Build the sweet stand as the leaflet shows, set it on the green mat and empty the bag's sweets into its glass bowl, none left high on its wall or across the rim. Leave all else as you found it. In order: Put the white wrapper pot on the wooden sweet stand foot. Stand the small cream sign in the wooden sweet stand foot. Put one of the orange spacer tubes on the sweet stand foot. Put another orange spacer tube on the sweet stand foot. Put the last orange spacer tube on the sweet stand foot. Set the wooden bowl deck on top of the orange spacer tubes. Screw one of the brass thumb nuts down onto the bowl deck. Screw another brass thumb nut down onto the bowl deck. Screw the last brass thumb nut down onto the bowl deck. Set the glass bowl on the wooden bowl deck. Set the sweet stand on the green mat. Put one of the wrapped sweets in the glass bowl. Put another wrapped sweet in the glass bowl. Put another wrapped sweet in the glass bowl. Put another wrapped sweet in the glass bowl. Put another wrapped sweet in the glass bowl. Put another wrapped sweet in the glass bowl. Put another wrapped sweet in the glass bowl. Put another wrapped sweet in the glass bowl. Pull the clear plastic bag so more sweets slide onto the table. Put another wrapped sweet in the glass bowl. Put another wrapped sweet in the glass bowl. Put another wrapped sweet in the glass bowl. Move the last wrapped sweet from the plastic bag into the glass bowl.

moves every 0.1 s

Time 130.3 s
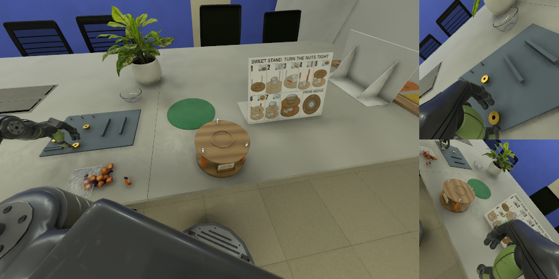C550 R608543300501600498436502577036t515521625i523572625m506573625r490540566l478539560e628532221 L353620344500600500529500404035t515478624i523428625m506427625r490460566l479461559e370556248 E520550

L500512499i500499500
L501507500l500500501
hold
Lm499500500
Lr500500499
Lt500496500i500504500m500505500
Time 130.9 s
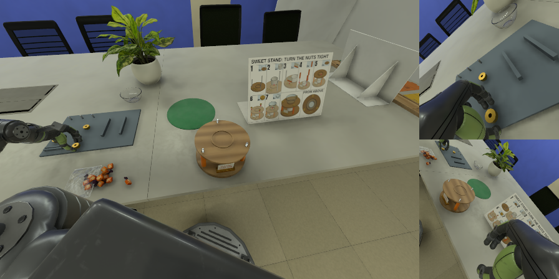C550 R608543300501600498436502577036t515521625i523572625m506573625r490540566l478539560e628532221 L353623344500600500529500404038t515480624i523427625m506427625r490460567l478461560e370557249 E520550

hold
Lt500496500i500504500
Lt500496500i500504500m500505500
Li500504500
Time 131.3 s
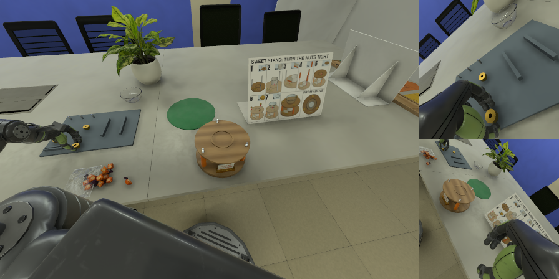C550 R608543300501600498436502577036t515521625i523572625m506573625r490540566l478539560e628532221 L353623344500600500529500404029t515475624i523431625m507432625r490460566l478461560e370557249 E520550

Lt500497500i500504500m500505500
Lt500496500i500504500m500505500
Li500504500m499500500
Lt500501500i500505500
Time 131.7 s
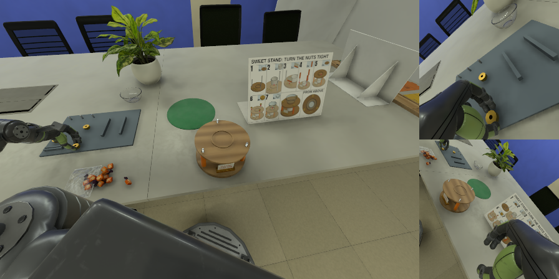C550 R608543300501600498436502577036t515521625i523572625m506573625r490540566l478539560e628532221 L353623344500600500529500404022t515473625i523436625m507435626r490460566l478461560e370557249 E520550

Li500505500m500499499
Li500505500
Li500505500
Lt500495499i500501499m500501499l500500499
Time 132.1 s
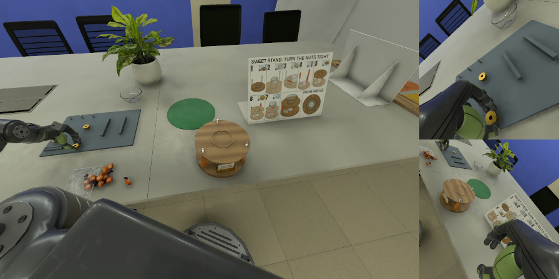C550 R608543300501600498436502577036t515521625i523572625m506573625r490540566l478539560e628532221 L353623344500600500529500404022t515475624i524441626m507434625r490460566l478461560e370557249 E520550

Lt500491498i499502498m500504499r500500498l501499498
L500497500t500491498r500500497l501500497
L501489500i499504499r500500497l501499497
L503479501500499500500t501491498m499504499r500500497
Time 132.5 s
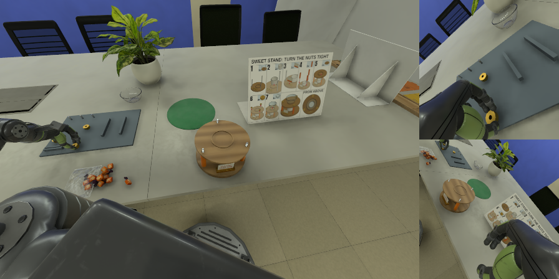C550 R608543300501600498436502577036t515521625i523572625m506573625r490540566l478539560e629532221 L353621344500600500529500404019t515472624i523441625m507435625r490460563l479461557e370556248 E520550

L509469505500497500500t501490498i499505499m499505498r500500497l501500498
L518463509500496500500r500500497l500500498e499496503
L532461517500495501500t501489498i499506498m500506498r500500497l500500498e498497512
L544462523499493500500t501488497m500507498l500500498e497498522
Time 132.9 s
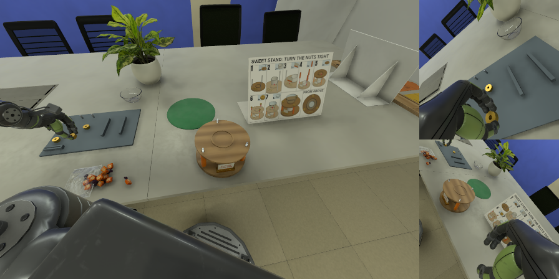C550 R608543300501600498436502577036t515521625i523572625m506573625r490540566l478539560e628532221 L360607348500600500535500406017t515471624i523442625m506436625r490460560l479460554e370554250 E520550

L553467526499492500500t501487497i499507498r500499497l500499498
L557473525500492500500t502485495m500508497l500499498
L560478523500491500500t502484495i499507497l500499498
L561480522500491500500t501492497i500504499m500504499r499499499
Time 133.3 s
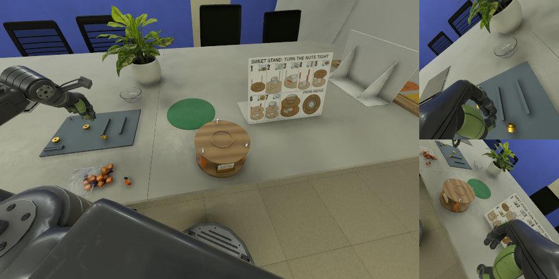C550 R608543300501600498436502577036t515521625i523572625m506573625r490540566l478539560e628532221 L383595358500600500546500411000t516458620i522448623m506443622r490459557l479459552e370553265 E520550

L561484519500491500500t499507504i501499502m500499503r500501509l500502508
L539491511500494500500t499507504
L514496504t499505503i501501501m500500502
Lt499498501i500503501m500503501
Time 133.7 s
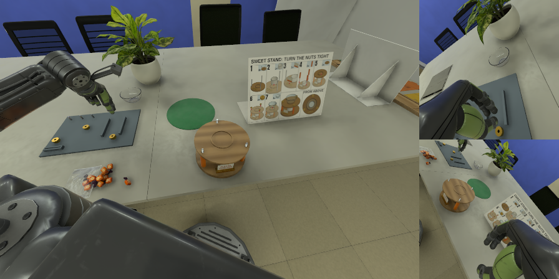C550 R608543300501600498436502577036t515521625i523572625m506573625r490540566l478539560e628532221 L399590364499600500554500416004t515464624i523447625m506443625r490460566l478461560e372553279 E520550

L499499499500500500500t500496500i500503500m500504500
L497504498500498500500t500509500i500488500m500490500
L491517495500495500500t500520500i501479500m500481500
L484530492500491500500m500481500
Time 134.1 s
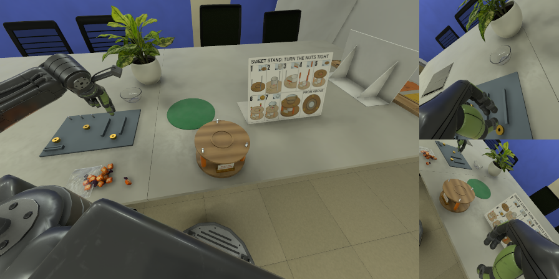C550 R608543300501600498436502577036t515521625i523572625m506573625r490540566l478539560e628532221 L399592363499600500556500417008t515466624i524445626m506440625r490460566l478461560e372553278 E520550

L477540489500487500500i500485499
L476542489500486500500
L479536490500488500500
L486524493500492500500
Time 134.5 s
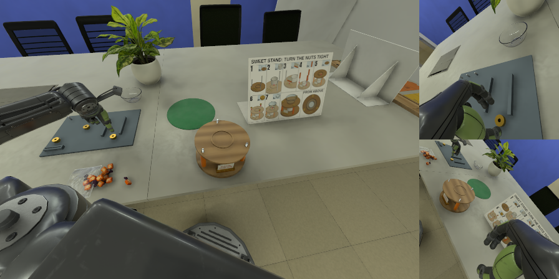C550 R608543300501600498436502577036t515521625i523572625m506573625r490540566l478539560e628532221 L389610359500600500571500430041t515482624i524425625m506425625r490460566l478461560e372552274 E520550

L494511496
hold
hold
hold
